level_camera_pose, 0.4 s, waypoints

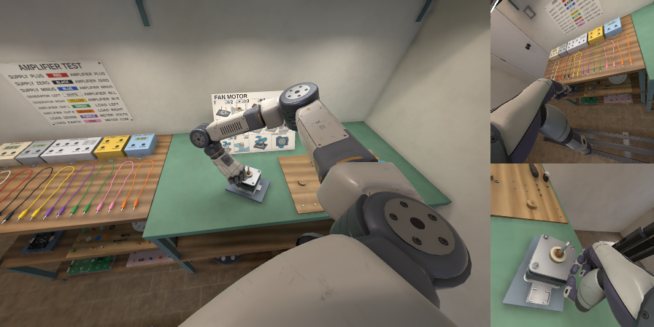R -32 530 411, 10 99 3, 80 -6 -60, 0, tips 18 36 106, 19 56 108, 6 43 71, -10 40 63, -21 39 57. L -518 225 -49, 0 100 0, 59 0 -81, 96, tips 15 12 123, 21 -106 124, 4 -106 125, -13 -107 122, -28 -104 102. Base. Camera 610, 0 73 69, 100 0 0
R492632353510599503580494440000t500500500i500500500m500500500r500500500l500500500 L370556238500600500559500419096t500500500i500500500m500500500r500500500l500500500 B500500500

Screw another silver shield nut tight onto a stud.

R491633353509600503494504400000t501508496i502491495m500500495r500500496l500500497 L371556238
